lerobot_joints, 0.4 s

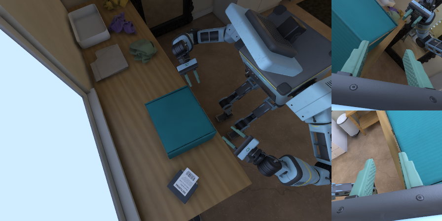R joints 77 52 -28 119 -67 70 -22, 453 -142 988, 3 89 -46, 97 -14 -22, 38. L joints 46 62 -14 124 -50 43 -29, 452 185 970, 26 -96 -10, -82 -28 49, 55. Torso joints 336. Base. Camera 761 272 1755, -11 -40 -91, -89 44 -9
{"right_j1.pos": 76.5, "right_j2.pos": 51.8, "right_j3.pos": -28.5, "right_j4.pos": 118.5, "right_j5.pos": -67.3, "right_j6.pos": 70.3, "right_j7.pos": -22.0, "right_grip.pos": 35, "left_j1.pos": 45.8, "left_j2.pos": 62.2, "left_j3.pos": -13.6, "left_j4.pos": 123.7, "left_j5.pos": -49.8, "left_j6.pos": 43.2, "left_j7.pos": -29.0, "left_grip.pos": 50, "t1.pos": 335.9, "forward.pos": 0.0, "left.pos": 0.0, "turn_left.pos": 0.0}

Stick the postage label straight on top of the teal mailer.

{"right_j1.pos": 84.9, "right_j2.pos": 48.2, "right_j3.pos": -33.3, "right_j4.pos": 112.3, "right_j5.pos": -75.0, "right_j6.pos": 73.6, "right_j7.pos": -18.5, "right_grip.pos": 18, "left_j1.pos": 34.9, "left_j2.pos": 66.8, "left_j3.pos": -15.1, "left_j4.pos": 129.4, "left_j5.pos": -51.7, "left_j6.pos": 10.4, "left_j7.pos": -15.1, "left_grip.pos": 43, "t1.pos": 335.9, "forward.pos": 0.3, "left.pos": -0.1, "turn_left.pos": 0.0}
